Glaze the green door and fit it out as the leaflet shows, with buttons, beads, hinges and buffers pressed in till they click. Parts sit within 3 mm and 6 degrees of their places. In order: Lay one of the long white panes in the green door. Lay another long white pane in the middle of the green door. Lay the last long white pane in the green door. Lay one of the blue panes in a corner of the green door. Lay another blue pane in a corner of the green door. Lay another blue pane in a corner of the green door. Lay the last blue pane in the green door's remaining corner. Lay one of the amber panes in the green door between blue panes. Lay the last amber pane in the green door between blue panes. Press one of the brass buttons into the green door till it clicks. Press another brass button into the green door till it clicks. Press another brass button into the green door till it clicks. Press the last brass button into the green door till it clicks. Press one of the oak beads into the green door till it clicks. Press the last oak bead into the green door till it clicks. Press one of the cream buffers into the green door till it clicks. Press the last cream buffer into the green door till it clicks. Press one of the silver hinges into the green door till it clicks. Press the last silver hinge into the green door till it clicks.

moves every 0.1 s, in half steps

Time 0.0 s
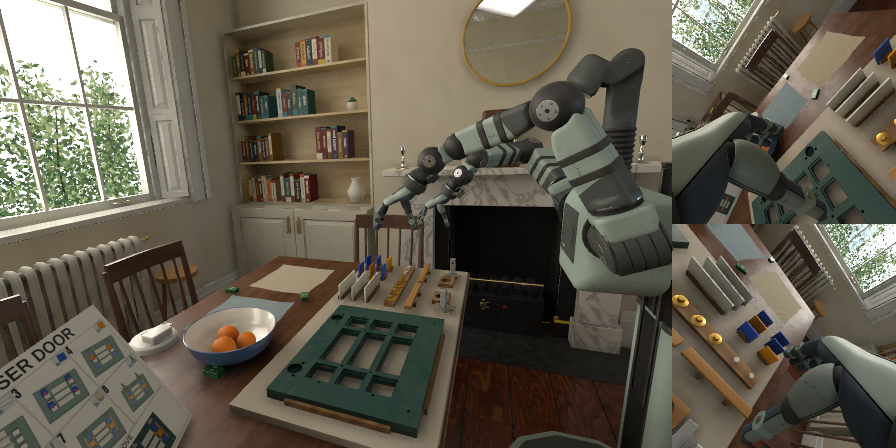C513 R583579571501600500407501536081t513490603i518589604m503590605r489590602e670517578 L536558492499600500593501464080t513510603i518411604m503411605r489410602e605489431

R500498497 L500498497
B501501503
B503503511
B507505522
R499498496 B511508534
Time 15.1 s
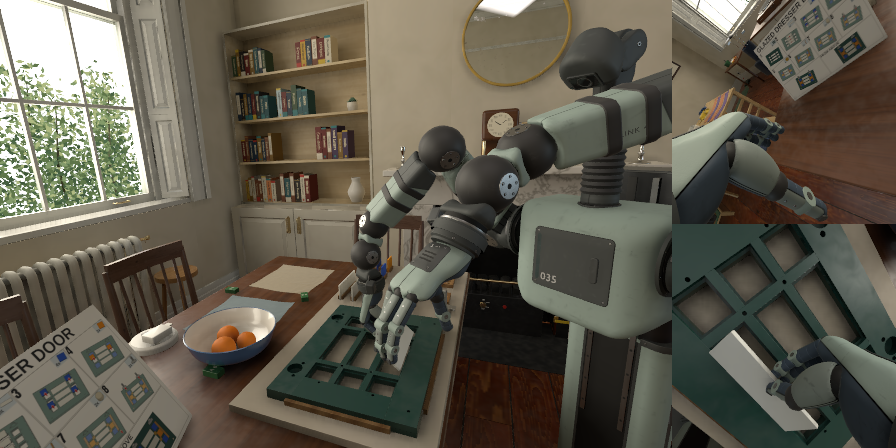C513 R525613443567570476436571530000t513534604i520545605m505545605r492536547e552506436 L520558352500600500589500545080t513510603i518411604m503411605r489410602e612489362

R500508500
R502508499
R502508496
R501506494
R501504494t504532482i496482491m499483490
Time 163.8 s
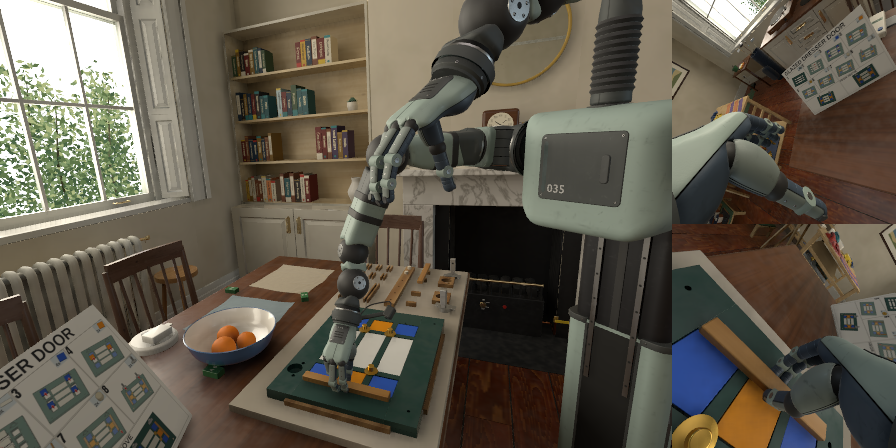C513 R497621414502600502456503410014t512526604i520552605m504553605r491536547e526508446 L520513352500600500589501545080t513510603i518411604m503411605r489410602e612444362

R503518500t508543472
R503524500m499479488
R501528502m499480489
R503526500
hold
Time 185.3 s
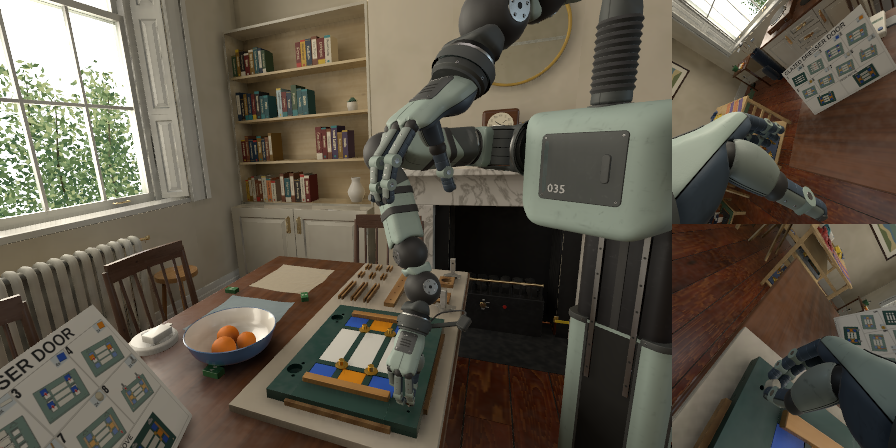C513 R527617397500600502445502417007t512529604i520547605m505549605r492535547e525508450 L520513352500600500589500545080t513510603i518411604m503411605r489410602e612444362

hold
R501498502500500500500
hold
R500498500
Rt500511496m500494497r500501500
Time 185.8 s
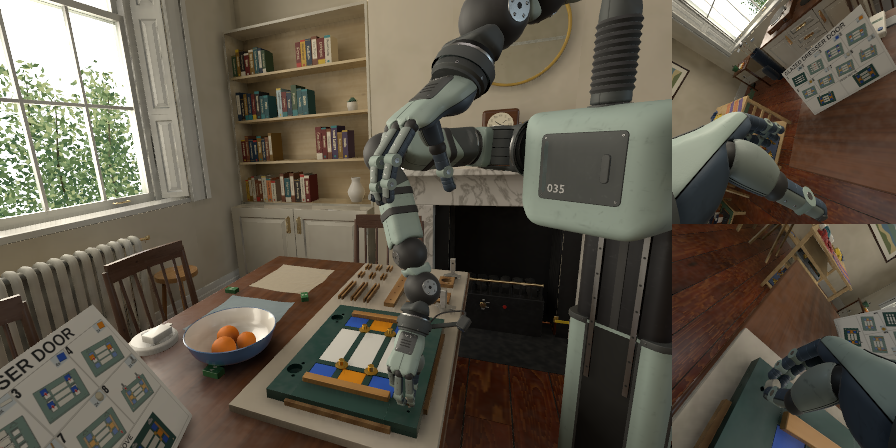C513 R527617396500600501446501416007t512529604i520547605m505549605r492535547e525508450 L520513352500600500589500545080t513510603i518411604m503411605r489410602e612444362

hold
R501498502
R500498503
hold
Rt500512496m500493497
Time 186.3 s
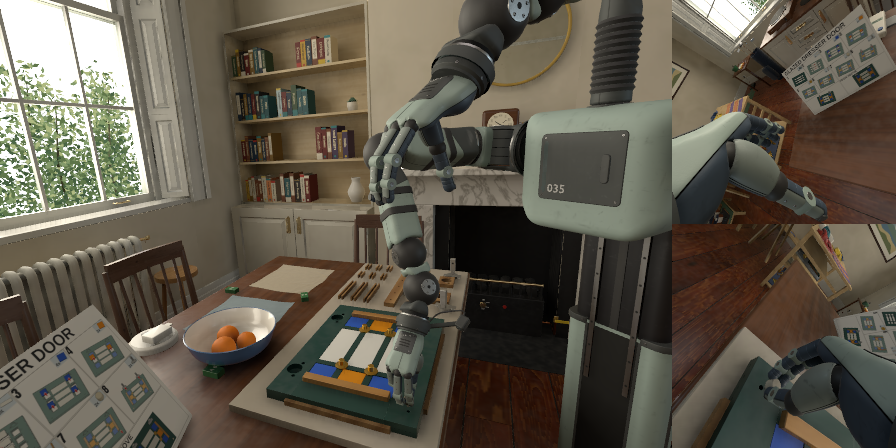C513 R526617397500600501446501416007t512529604i520547605m505549605r492536547e525508451 L520513352500600500589500545080t513510603i518411604m503411605r489410602e612444362

hold
hold
R506506498502500503500m499493497
R508510497502500506500
R505510496502500506500
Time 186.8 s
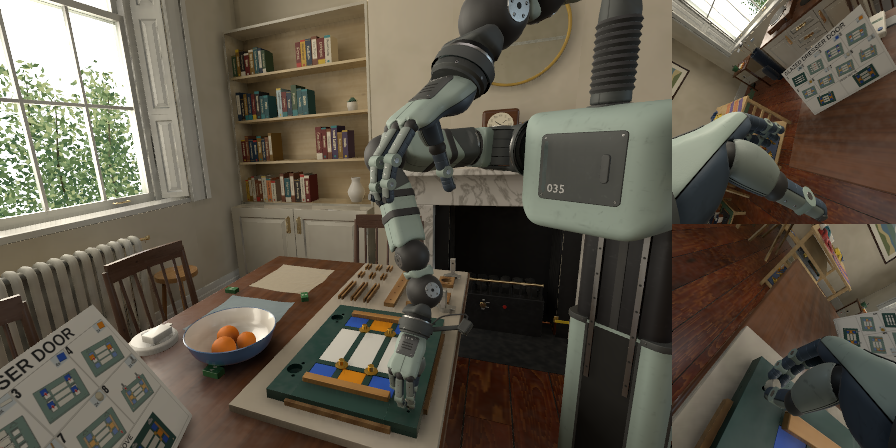C513 R527619396498600502445501416007t512529604i520547605m505549605r492536547e525509449 L520513352500600500589500545080t513510603i518411604m503411605r489410602e612444362

R499508498
R497508500
R497506500
R500504500
R503504500
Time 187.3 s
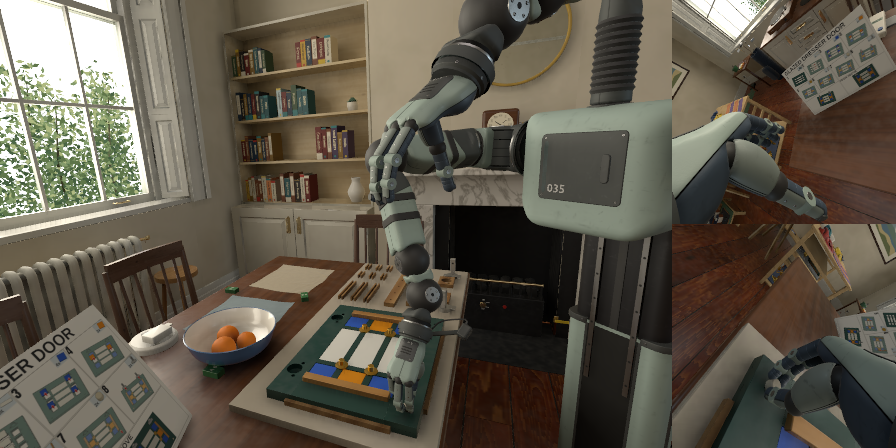C513 R526621396497600503445501416007t511529604i520547605m505549605r492536547e526510448 L520513352500600500589501545080t513510603i518411604m503411605r489410602e612444362

Rt502512497
hold
hold
hold
Rt501509497i499496499m500495498
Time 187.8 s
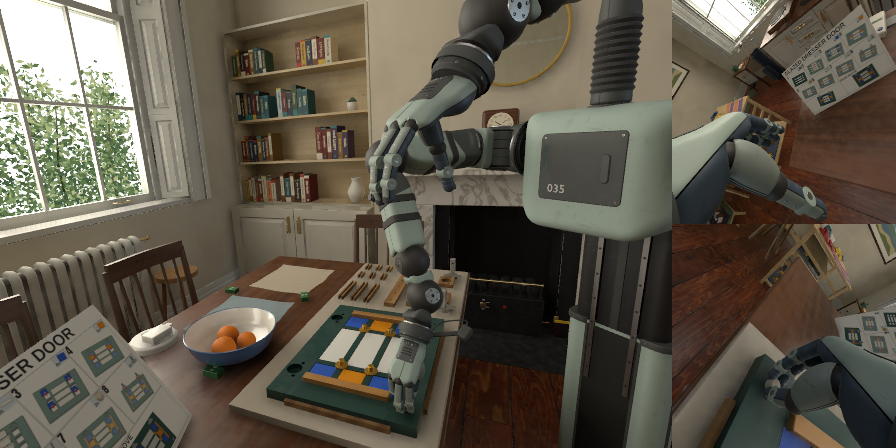C513 R526621396497600503445501416007t512529605i520547605m505549605r492536547e526511448 L520513352500600500589500545080t513510603i518411604m503411605r489410602e611444362

Rt500503499i500499500m500498499
R503498500t500499500i500501500m500501500
hold
Rt500499500i500501500m500501500
Ri500501500m500501500
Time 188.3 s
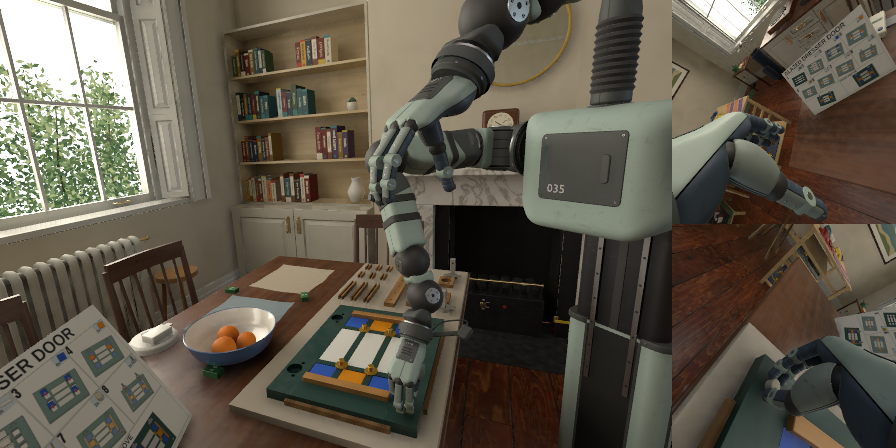C513 R526621396497600503445501416010t512527605i520548605m505551606r492536547e526511448 L520513352500600500589500545080t513510603i518411604m503411605r489410602e611444362

Rt500497500i500503500m500503500
Rt500496500i500504500m500504500
Rt500498500i500504500m500503500r500499501
Ri500503500r500499504
Rt501501500r500498505
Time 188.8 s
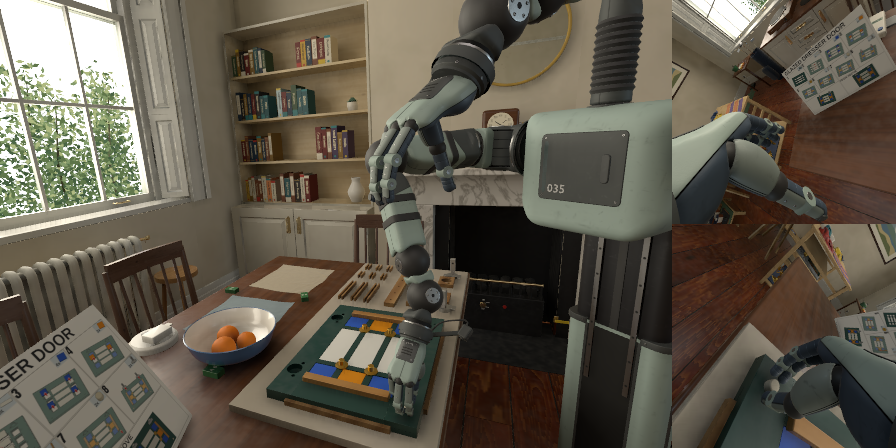C513 R526621396497600503445501416017t512524605i520553605m505554606r492535549e526511448 L520513352500600500589500545080t513510603i518411604m503411605r489410602e612444362

Rr500498505
R503496500i500501500r500499504
R503488500r500500503
R500484500r500500502
R500488500
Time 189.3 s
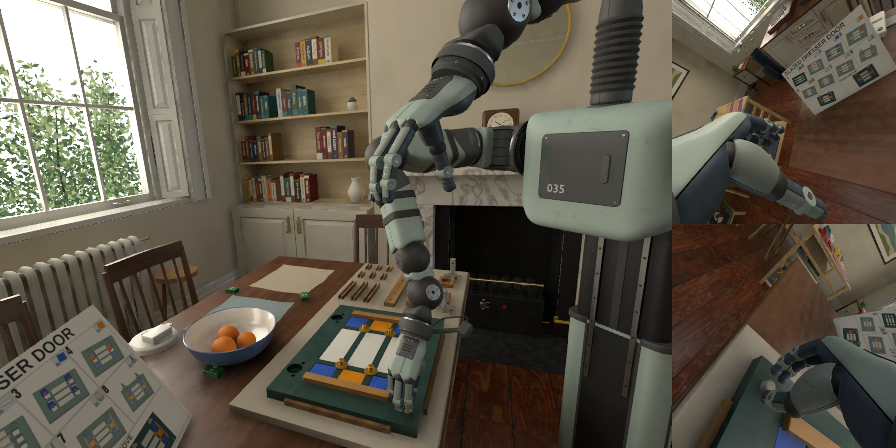C513 R526619396497600503445501416017t513524605i520554605m505554606r492534555e525509448 L520513352500600500589500545080t513510603i518411604m503411605r489410602e612444362

Rr500500501
hold
R501498502t500503500i500499501m500498500
Rt500506500i500496500m500494500
Rt500506500i500495500
Rt500506500i499493500m500494500
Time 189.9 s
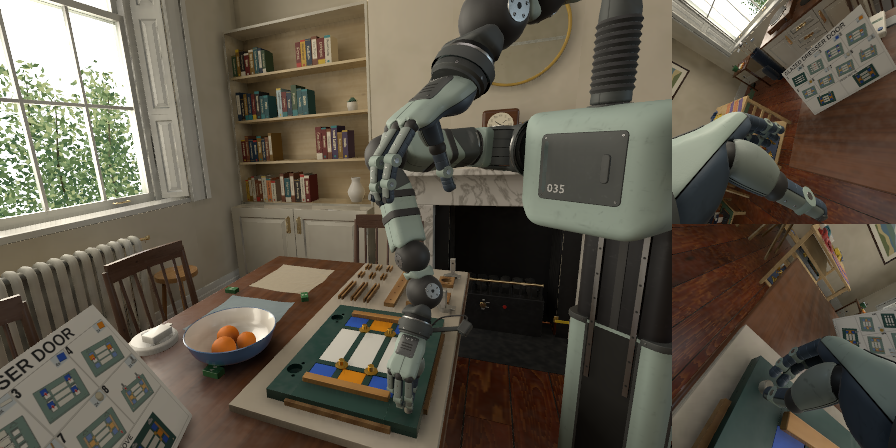C513 R526619396497600503445501416008t513529605i520550605m505549606r492534555e525509449 L520513352500600500589500545080t513510603i518411604m503411605r489410602e612444362

Rt500506500i499494500m500494500
Rt500506500i500494500m500494500
R503500500t500503499i500497499m500498499
R503508500t500508497i499495498m500496498r500500499
R502514499t501513495i498493498m499494497r500500497
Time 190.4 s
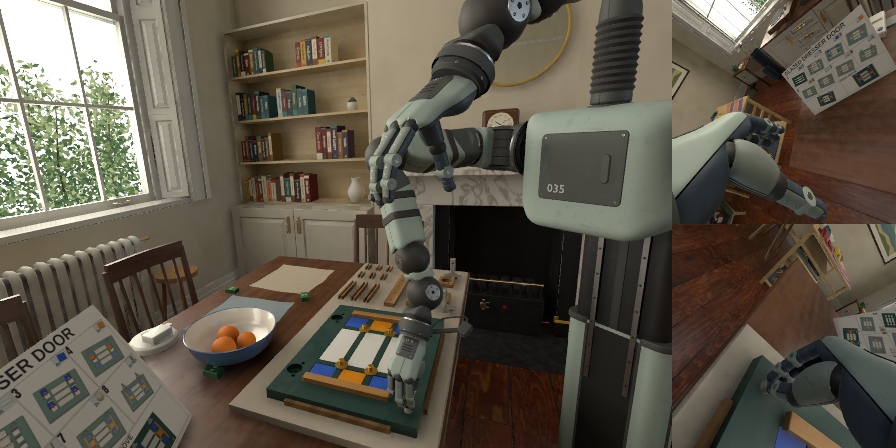C513 R526619396497600503445501416000t512535604i520543605m505543604r492534555e525509448 L520513352500600500589501545080t513510603i518411604m503411605r489410602e612444362

R502516499t501515495i498492498m499492497
R500520500t502515494
R498524501i499494497r500500498
R498528501t503514495r500500498
Rt503515494r500500498
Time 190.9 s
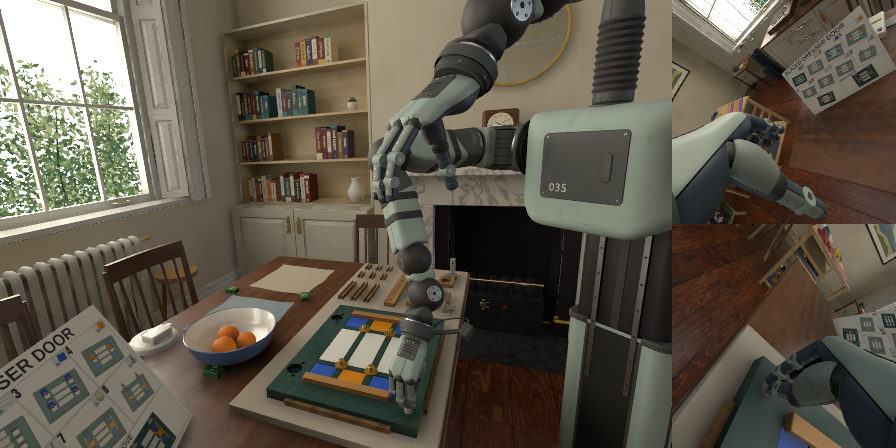C513 R527620396496600502445500416000t511535604i519540604m505541604r492534551e526510448 L521513352499600499589501545080t513510603i518411604m503411605r489410602e611444362

Rr500500498
Rr500500498
Rr500500498
Rr500501498
R497514502
R497502502
R498494501r500501499e496496508
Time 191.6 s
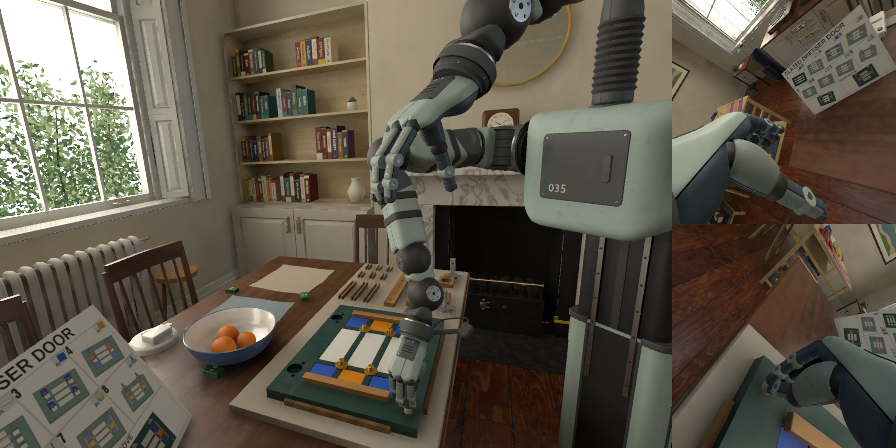C513 R526620396497600503446501416000t512536604i520540604m505541604r492535548e526510448 L520513352500600500589500545080t513510603i518411604m503411605r489410602e611444362

R500488503e495496511
R502472513498506501500t501508497i499500500m500500499r500500501
R505462531498510501500t500494500i501508501m500509500r500499504
R504468564498516501500t500485501i501513501m500515501
R502484595500520500500t500485501i501514501m500514501r500499505
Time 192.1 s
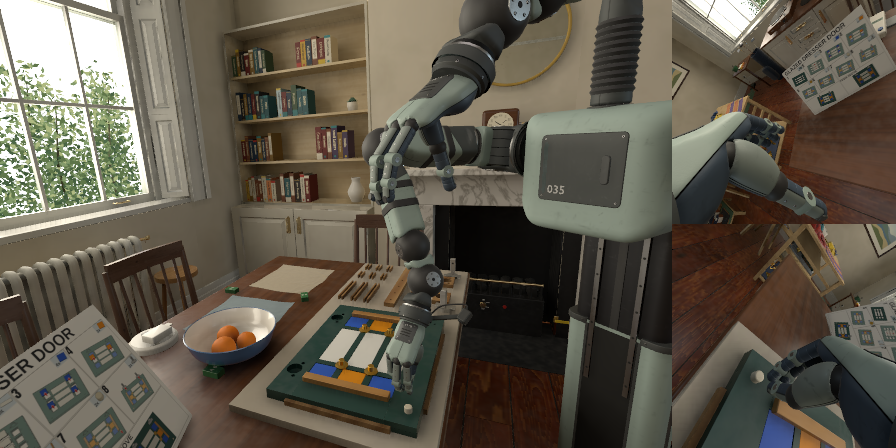C513 R526614400497600502441500419000t513535604i520545605m505546604r492535550e524504454 L520513352500600500589501545080t513510603i518411604m503411605r489410602e612444362

R499494609499522498500i500510500r500500505
R499498614499520498500r500499504e491496587
R500498613500520500500e498504593
R502498612500522500500
R505496613500522500500
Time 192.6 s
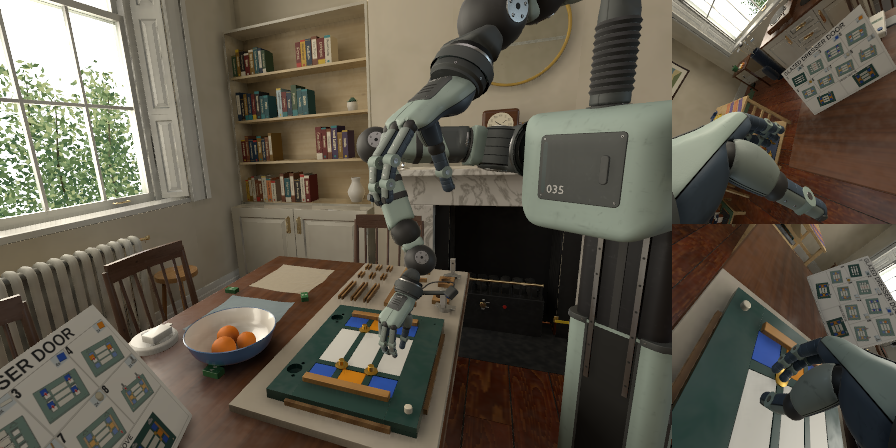C513 R526612432498600502425500433023t513522605i520557605m505557605r492533555e523503478 L520513352500600500589500545080t513510603i518411604m503411605r489410602e612444362

R503496611500520500500
R502498612500520500500
R502498612500520500500e534502601
R503496611500520500500e544498602
R506496611500522500500e546494588
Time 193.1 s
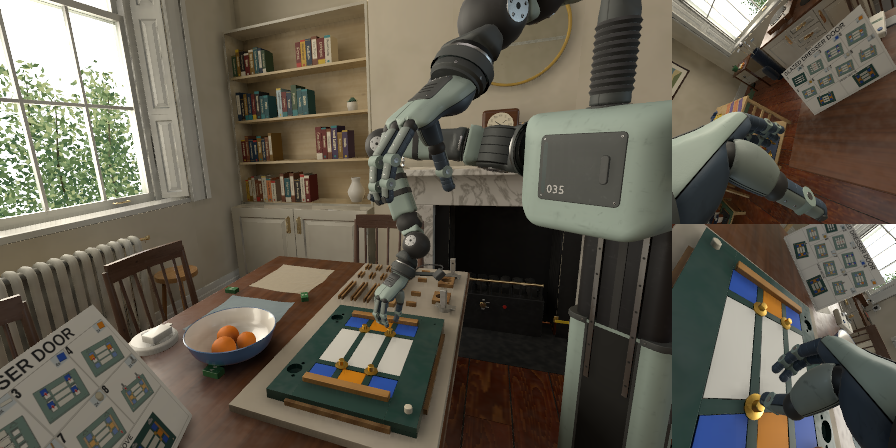C513 R527612462499600502414501449023t513522605i520557605m505557605r492533555e531504504 L520513352500600500589500545080t513510603i518411604m503411605r489410602e612444362

R509498612500522500500
R511498611500522500500
R515498610500522500500
R518500608500522500500
R521500608500522500500
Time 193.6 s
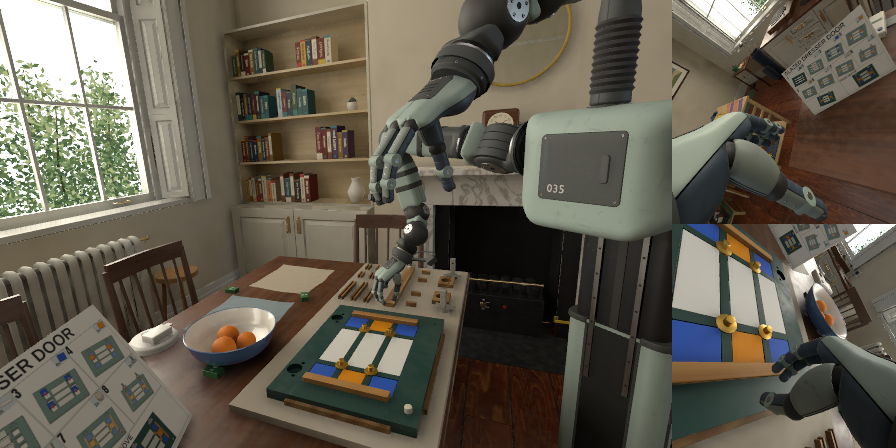C513 R530611491500600501406501467023t513522605i520557605m505557605r492533555e541501518 L520513352500600500589500545080t513510603i518411604m503411605r489410602e611444362

R524500608500522500500
R528502608501522502500
R533502607501522502500
R535502608500522500500
R534502606500522500500
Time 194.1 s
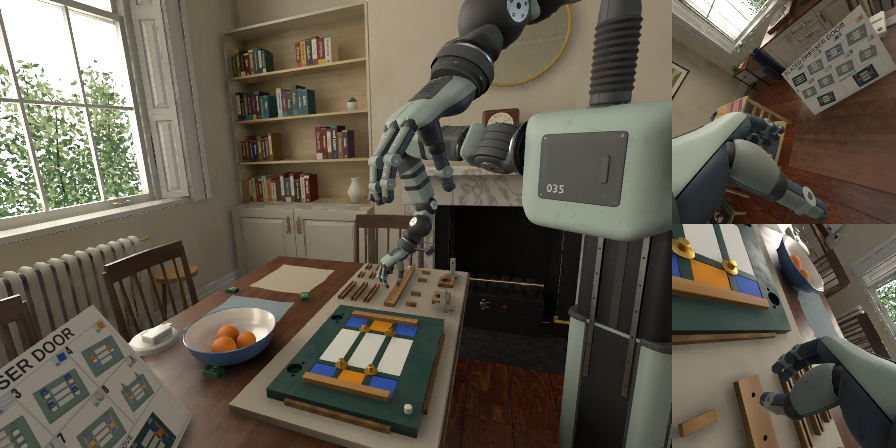C513 R537612517500600501401500485023t513522605i520557605m505557605r492533555e546503524 L520513352500600500589500545080t513510603i518411604m503411605r489410602e611444362

R538504604500522500500
R540504604500522500500
R543504604500524500500
R544504602500524500500
R542504600500522500500
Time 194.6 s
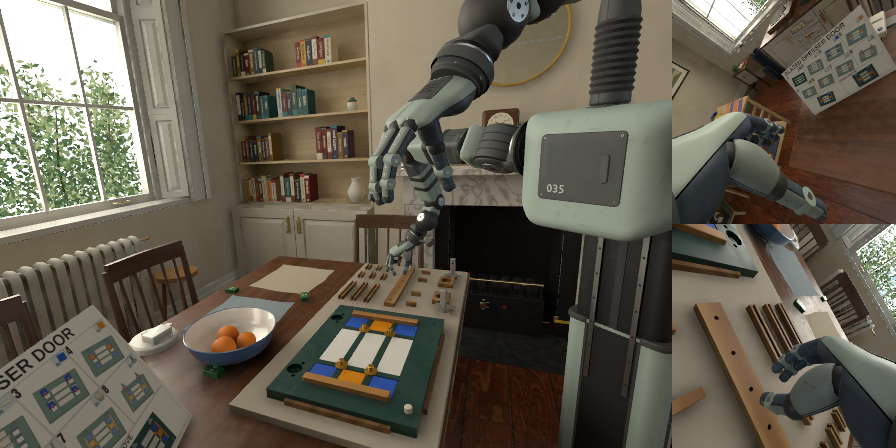C513 R547613545501600500400501506023t513522605i520557605m505557605r492533555e555509531 L520513352500600500589500545080t513510603i518411604m503411605r489410602e611444362

R542504600503522500500
R544504602503522500500
R544506602500522500500
R541508598500522500500
R538512594500524500500
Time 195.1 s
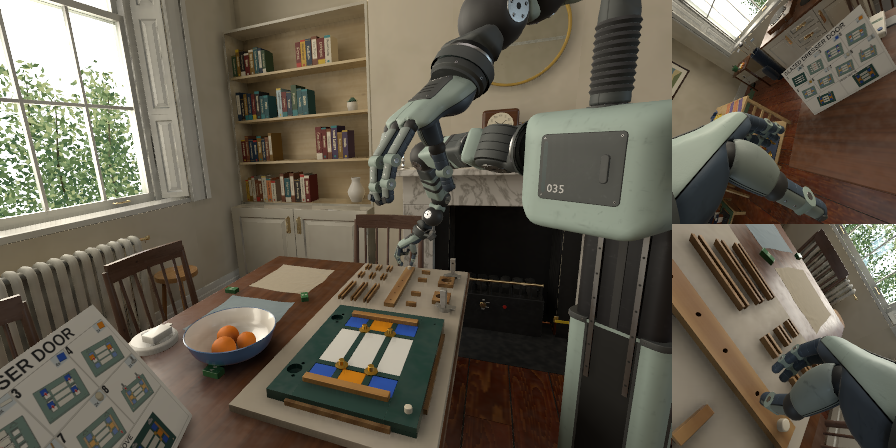C513 R559616574502600500404502528023t513522605i520557605m505557605r492533555e569515538 L520513352500600500589500545080t513510603i518411604m503411605r489410602e611444362

R528516573501522502500
R519518550501516502500
R510512525503510500500
hold
R499498498
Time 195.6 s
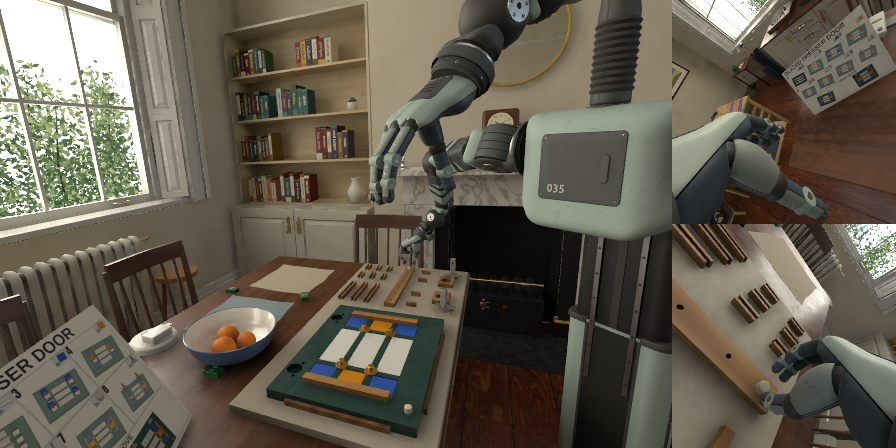C513 R564619586501600500408501540023t513522605i520557605m505557605r492533555e577520541 L520513352500600500589500545080t513510603i518411604m503411605r489410602e611444362

hold
hold
hold
R503498498
hold
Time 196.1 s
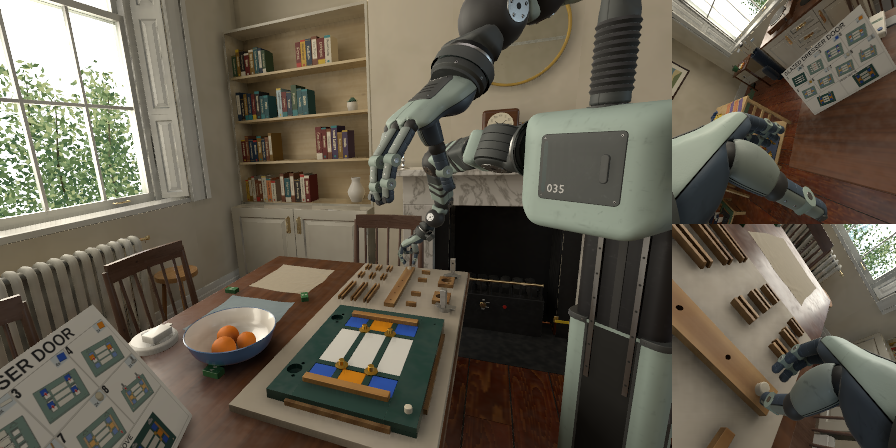C513 R564619586501600501408501540023t513522605i520557605m505557605r492533555e577520541 L520513352500600500589500545080t513510603i518411604m503411605r489410602e611444362

R503498498
hold
hold
R504506499
R504514499498498501500
R503518500
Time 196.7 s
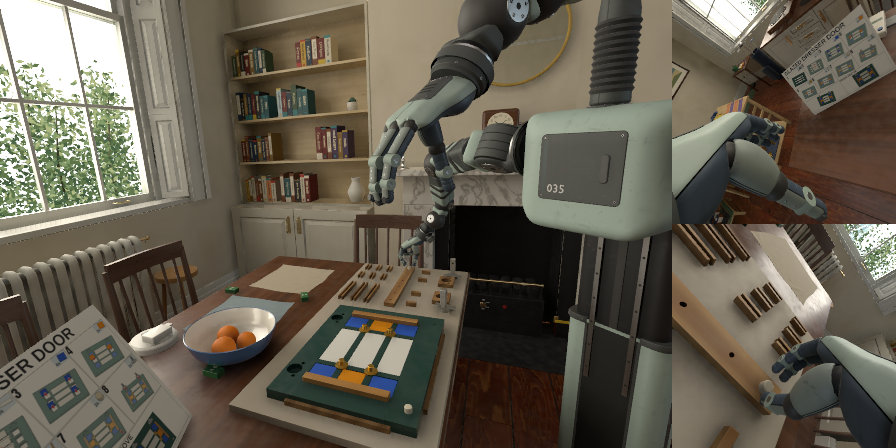C513 R564621586501600500408501539023t513522605i520557605m505557605r492533555e579521541 L520513352500600500589500545080t513510603i518411604m503411605r489410602e611444362

R504516499t500503500i500498500m500498500
R502510499t500506500i500495500m500495500
R502504499t500506500m500495500
R502502499t500506500i500495500m500494500
Rt500505500i499495500m500494500
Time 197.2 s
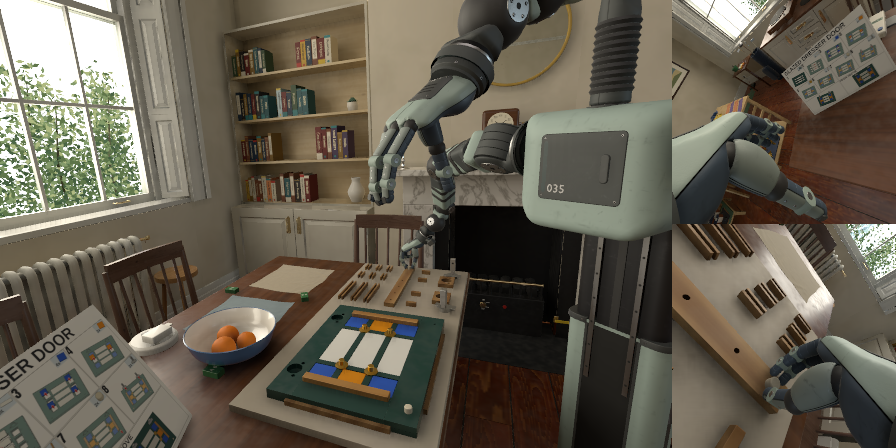C513 R564624586501600500408501539011t513528605i520552605m505551606r492533555e581523541 L520513352500600500589500545080t513510603i518411604m503411605r489410602e611444362

Rt500505500i500495500m500494500
Rt500500499i500494500m500499500
Rt500505498i500498499m500498498
Rt501511496i499497498m500496497r500501498
Rt502514496i498497498m500495497r500500497
